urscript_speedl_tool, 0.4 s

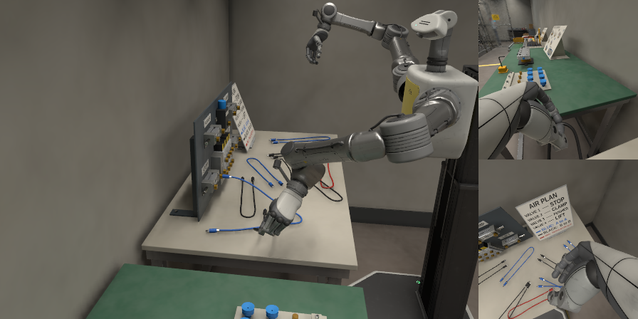R 357 294 2021, 0 66 -75, -51 64 57, 24, tips 15 30 134, 25 71 135, 6 70 135, -11 71 131. L 61 648 1057, -55 83 9, 17 0 99, 0, tips 18 -40 123, 20 -58 124, 7 -49 68, -11 -47 60. Base. Camera 759, 0 37 93, 100 0 0

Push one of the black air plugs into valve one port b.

speedl(in_tool([0.000, 0.000, 0.000, 0.00, 0.00, 0.00]), a=5) # right
rq_move(196) # right
set_thumb([0.000, 0.000, 0.000]) # right
set_index([0.000, 0.000, 0.000]) # right
set_middle([0.000, 0.000, 0.000]) # right
set_ring([0.000, 0.000, 0.000]) # right
speedl(in_tool([0.023, -0.050, -0.062, 0.00, 0.00, 0.00]), a=5) # left
rq_move(254) # left
set_thumb([0.000, 0.000, 0.000]) # left
set_index([0.000, 0.000, 0.000]) # left
set_middle([0.000, 0.000, 0.000]) # left
set_ring([0.000, 0.000, 0.000]) # left
set_base([0.000, 0.000, 0.000])
